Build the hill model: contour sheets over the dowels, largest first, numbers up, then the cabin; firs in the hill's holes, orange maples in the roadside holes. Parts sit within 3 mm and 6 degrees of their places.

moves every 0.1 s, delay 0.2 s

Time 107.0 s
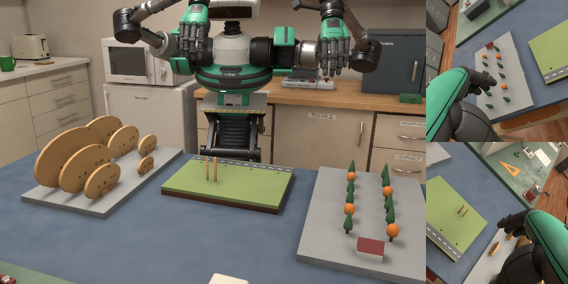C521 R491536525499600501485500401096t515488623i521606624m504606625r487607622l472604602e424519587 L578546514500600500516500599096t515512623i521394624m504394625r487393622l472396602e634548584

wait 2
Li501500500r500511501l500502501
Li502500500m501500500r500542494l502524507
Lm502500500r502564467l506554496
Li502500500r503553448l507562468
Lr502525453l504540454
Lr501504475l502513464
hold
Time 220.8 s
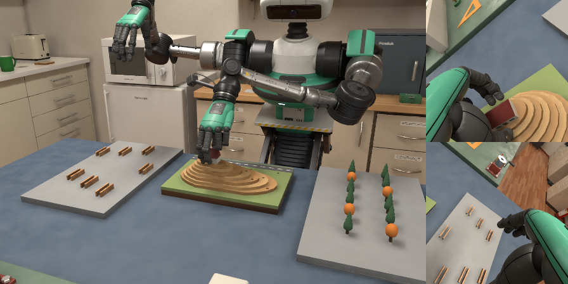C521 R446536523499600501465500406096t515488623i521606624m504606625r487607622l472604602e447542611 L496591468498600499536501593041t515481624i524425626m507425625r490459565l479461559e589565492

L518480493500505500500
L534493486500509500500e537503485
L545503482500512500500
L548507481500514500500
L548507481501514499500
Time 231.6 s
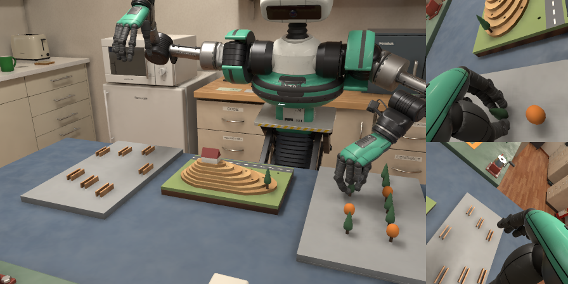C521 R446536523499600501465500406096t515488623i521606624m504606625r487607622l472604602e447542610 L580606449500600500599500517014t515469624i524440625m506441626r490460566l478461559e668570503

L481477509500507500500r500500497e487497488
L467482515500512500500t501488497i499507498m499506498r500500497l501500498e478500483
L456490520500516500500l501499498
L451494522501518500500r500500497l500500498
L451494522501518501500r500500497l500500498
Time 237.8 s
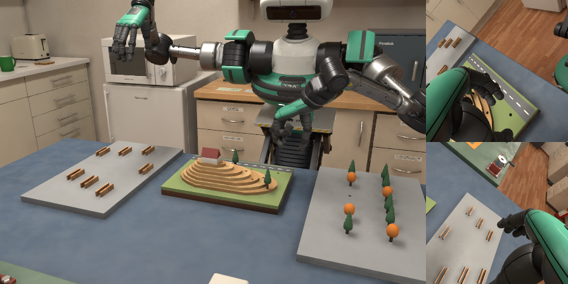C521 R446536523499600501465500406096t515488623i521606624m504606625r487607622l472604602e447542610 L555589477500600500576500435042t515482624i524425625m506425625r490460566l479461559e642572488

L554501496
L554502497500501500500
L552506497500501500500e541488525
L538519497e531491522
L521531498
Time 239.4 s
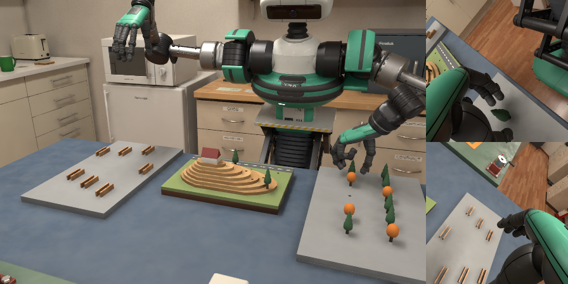C521 R446536523499600501465500406096t515488623i521606624m504606625r487607622l472604602e447542611 L590605474499600500576501435034t515478624i524429625m506429625r490460566l479461559e671570505

Lt500497500i500505500m500505500
L500500501t500498500i499505500m500504500
L500499501t500501500i499500500m500501500
L500491500t501495499i499503499m500503499r500500499
L498483500t501490497i499504498m500504498r500500497l500500498
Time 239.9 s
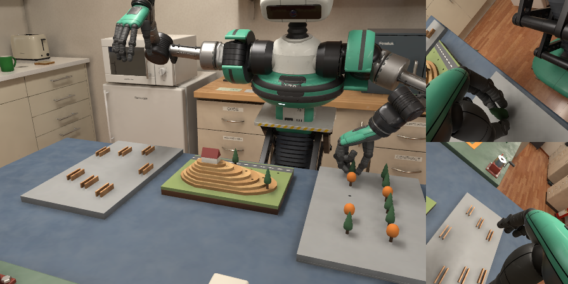C521 R446536523499600501465500406096t515488623i521606624m504606625r487607622l472604602e447542611 L590606474499600500576501435013t515468624i524440625m506441625r490460566l479461559e672570506

L490478500t501486496i499506498m499506497l501500497
L480477500i499506498r500500497
L465483499500501500500i499507498m499506497r500500497l501499497
L453491499500502500500m500506498r500500497
L447494499500503500500r500500497l500500498
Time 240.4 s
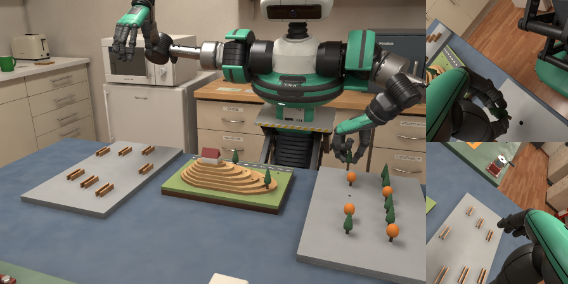C521 R446536523499600501465500406096t515488623i521606624m504606625r487607622l472604602e447542611 L584597474499600500576501435009t515466624i523441625m506442624r490460563l479461557e664571499

L447495499r500500497l500500498e455503477
L447495500499502500500
L448494499499502501500m500504498r500499497l500499498
L447494499500502501500
L448496500500502501500
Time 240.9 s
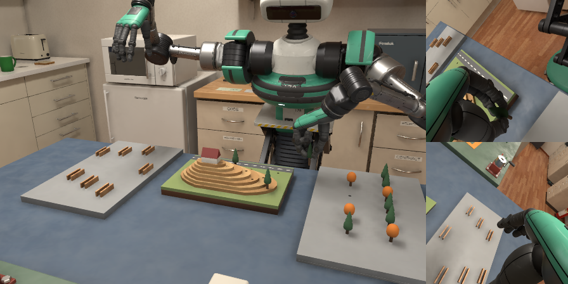C521 R446536523499600501465500406096t515488623i521606624m504606625r487607622l472604602e447542610 L555593474500600500573500431008t515466624i524441625m506443624r490460559l479460553e638573488

L451499500499502501500r500499499l500499499
L457502499499502501500
L474509499
L491514499i498508497r500499499
L500511500
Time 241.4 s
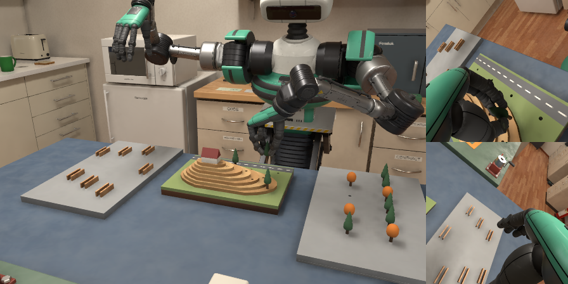C521 R446536523499600501465500406096t515488623i521606624m504606625r487607622l472604602e447542610 L529593474500600501570501428008t515466624i524441625m506443624r490459557l478459551e616571485

L502505500
hold
hold
hold
L500500500
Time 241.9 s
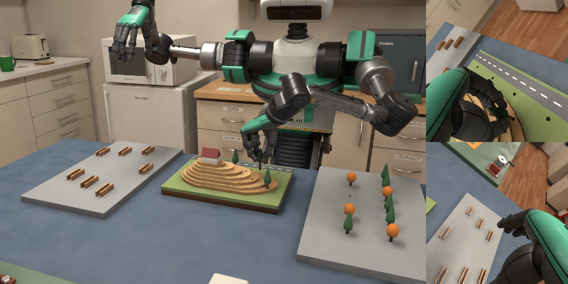C521 R446536523499600501465500406096t515488623i521606624m504606625r487607622l472604602e447542610 L529597474499600500570501429008t515466624i523441625m506443624r490458556l478458551e616573486

hold
hold
L500501500501500500500
L499503499502500499500
L499504499503500498500
L499504499m500503499r499499499
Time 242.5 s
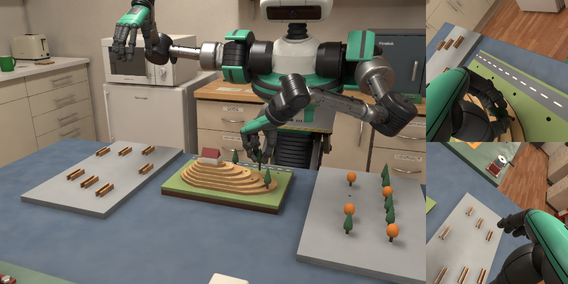C521 R446536523499600501465500406096t515488623i521606624m504606625r487607622l472604602e447542610 L528598473499600502570502429008t515466624i523441625m506443624r490458556l478458551e615573486

L500504500
L500505500
L501505500
L500504500e503499500
L500503500
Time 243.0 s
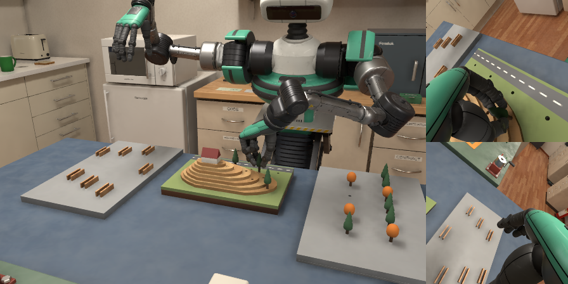C521 R446536523499600501465500406096t515488623i521606624m504606625r487607622l472604602e447542610 L528600473501600503570502429008t515466624i523441625m506443624r490457556l478458551e615574486

L500502500
hold
L500501500
hold
hold
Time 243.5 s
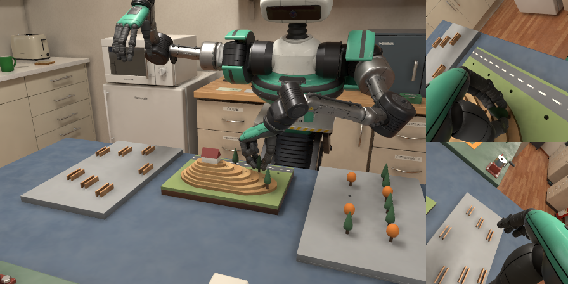C521 R446536523499600501465500406096t515488623i521606624m504606625r487607622l472604602e447542610 L528601473501600503570502429008t515466624i523441625m506443624r490457556l478458551e615573486

Lt500492497i499505498m500502499
Lt500498500i500501500m500501500
Lt500501500i500499500m500499500
Lt500502500i500499500m500498500
Lt500502500i500498500m500497500
Lt500502500i500498500m500497500
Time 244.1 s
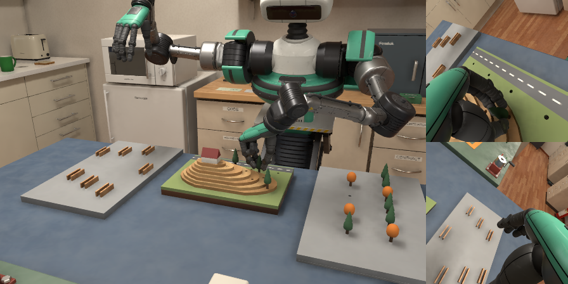C521 R446536523499600501465500406096t515488623i521606624m504606625r487607622l472604602e447542610 L528602473501600503570502429012t514468624i524440625m506442624r490457556l478458551e615573486

Lt500507500i500493500m500492500r500501502l500500502
Lt501512500i500488500m500486501r501503503l500501504
Lt501511500i500488500m500486501r500502506l500501503
Lr500501504l501502505
Lt500503500i500496500m501496500r500500503
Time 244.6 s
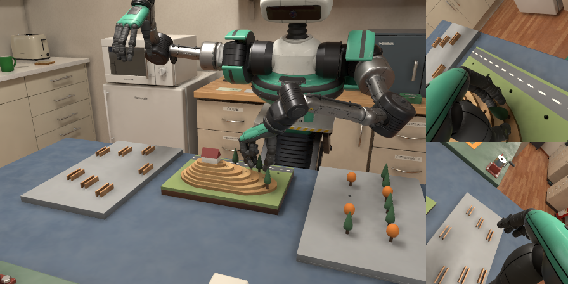C521 R446536523499600501465500406096t515488623i521606624m504606625r487607622l472604602e447542610 L528602473501600503570502429035t515478624i524429625m506428625r490460559l478459554e615573486

Lr500500502l500500503
Lr500500502l500500502
Lr500500502
L501497500r500500502
L501489500r500500502l501500501
L500479500r500500502
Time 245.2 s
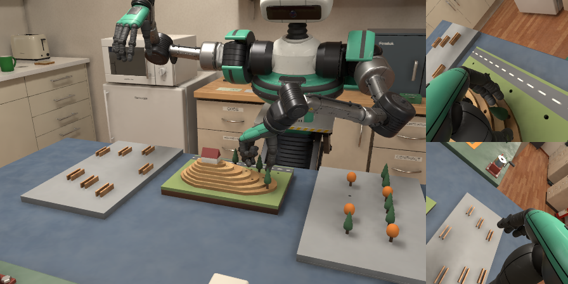C521 R446536523499600501465500406096t515488623i521606624m504606625r487607622l472604602e447542610 L528601473501600503570502429042t515481624i524425625m507425625r490460564l478461559e615573486

L500470499
L505469493500497500500
L514479477500492500500
L523491463500488500500
L527499457499487500500
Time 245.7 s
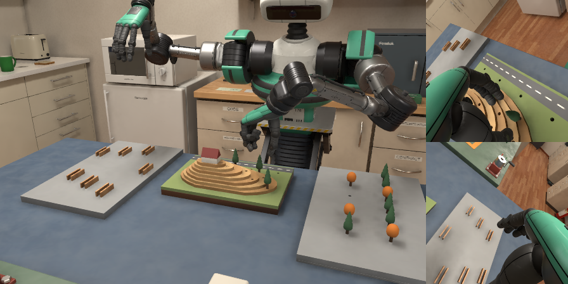C521 R446536523499600501465500406096t515488623i521606624m504606625r487607622l472604602e447542610 L531588469500600503574502433042t515481624i524425625m507425625r490460566l479460560e616568484

L527504456499486500500
L526506456499486500500e515494499
L526506457499486500500e512492498
L527505456499486500500
L527505456499486500500
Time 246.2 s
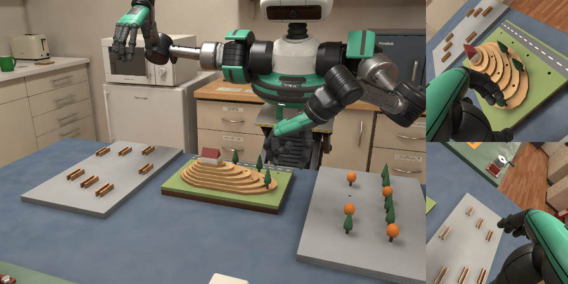C521 R446536523499600501465500406096t515488623i521606624m504606625r487607622l472604602e447542610 L545590444499600502589502454042t515481624i524425625m507425625r490460566l479460560e624565484

L526506456498486500500
L526506456498486500500
L526505456499486500500
L523507460499487500500
L518516469499490499500
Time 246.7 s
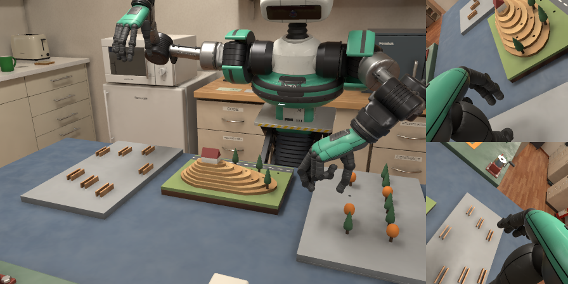C521 R446536523499600501465500406096t515488623i521606624m504606625r487607622l472604602e447542610 L560593420498600502598502480042t515481624i524425625m507425625r490460566l479460560e622560483

L512522480499493499500
L505522490
L500517497
L499509500
L499502500499500500500
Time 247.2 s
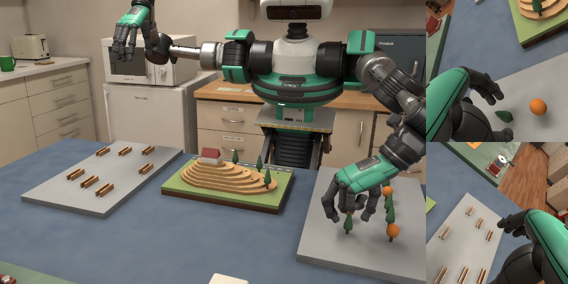C521 R446536523499600501465500406096t515488623i521606624m504606625r487607622l472604602e447542610 L566603410499600501600501491042t515481624i524425625m507425625r490460566l479460560e616557483

L500500500
hold
hold
L500502500t500497500i500503500m500504500
L501504500t500491500i500509500m500510500
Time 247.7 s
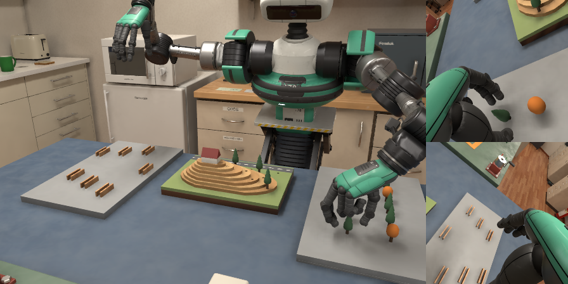C521 R446536523499600501465500406096t515488623i521606624m504606625r487607622l472604602e447542610 L566604410499600500600501491042t515481624i524425625m507425625r490460566l479460560e616558483

L501505501t500489500i500512500m500512500
L501504500499500499500t500489500i500512500m500512500
L501502500t500490500m500505500
Lt500497500i500505500m500506500
Lt500498500i500504500
